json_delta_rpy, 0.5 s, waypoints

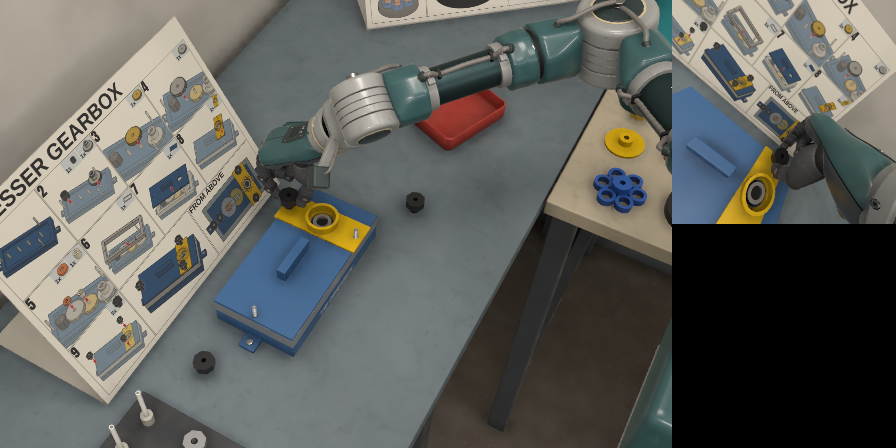R 622 -167 77, 0 -1 -100, 99 13 0, 11, tips 16 28 124, 15 64 125, 7 44 67, -10 40 59, -21 41 54. Base. Camera 171 486 1043, 30 -53 -79, -87 -50 0

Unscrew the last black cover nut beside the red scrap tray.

{"arm": {"position": {"x": 0.5, "y": 0.2, "z": 1.2}, "rotation": {"roll": 0.7, "pitch": -0.2, "yaw": 43.2}, "grip": 0.00, "thumb": {"thumb_x": 0.0, "thumb_y": 13.4, "thumb_z": -3.7}, "index": {"index_x": 2.0, "index_y": -13.1, "index_z": -3.5}, "middle": {"middle_x": 0.0, "middle_y": 0.0, "middle_z": -3.7}, "ring": {"ring_x": 0.0, "ring_y": 1.0, "ring_z": -2.2}, "little": {"little_x": -0.1, "little_y": 1.0, "little_z": -2.4}}}
